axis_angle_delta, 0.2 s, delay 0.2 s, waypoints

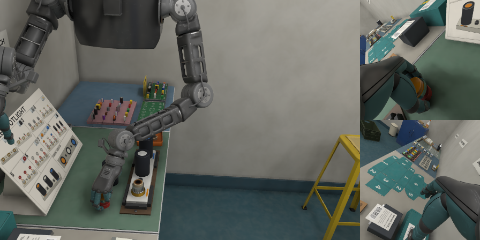R 679 -162 1163, 0 0 -100, 100 0 0, 96, tips 15 -12 123, 21 106 124, 4 106 125, -13 107 122. L 475 17 835, 0 -1 -100, -94 34 0, 38, tips 15 -18 125, 24 -72 126, 7 -72 125, -10 -43 55. Base. Camera 1300 267 1626, -88 0 -48, -3 100 5

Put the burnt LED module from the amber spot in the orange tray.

right position: 0.0 -0.1 0.0
left position: 0.0 0.0 0.6; rotation: 0.21 -0.13 -0.97 0.5; gripper: 6.7; thumb: 0.0 1.0 -0.1; index: 0.0 -1.6 -0.1; middle: 0.0 -1.8 -0.1; ring: 0.0 0.2 0.9
base: 0.0 0.0 0.0
